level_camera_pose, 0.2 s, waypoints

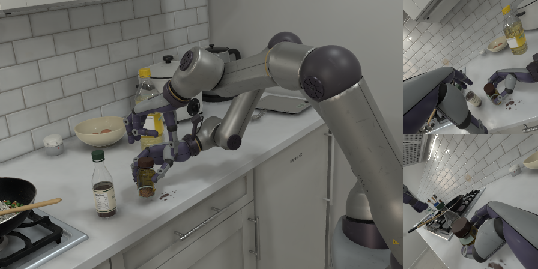R -184 522 1104, -39 33 -86, -91 1 41, 39, tips 13 22 137, 25 76 138, 6 79 138, -14 79 134. L -143 405 1034, -15 98 8, 85 17 -49, 100, tips 16 7 137, 28 -109 138, 6 -110 138, -11 -31 88. Camera 1505, -2 35 94, 100 7 0
R454630526461533414409501541039t500500500i500500500m500500500r500500500 L464601508485598508585517451100t500500500i500500500m500500500r500500500

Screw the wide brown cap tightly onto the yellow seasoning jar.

R433631544470535411406504533024t502534490i499483495m500490496r500492498 L473601481463591518582541461100
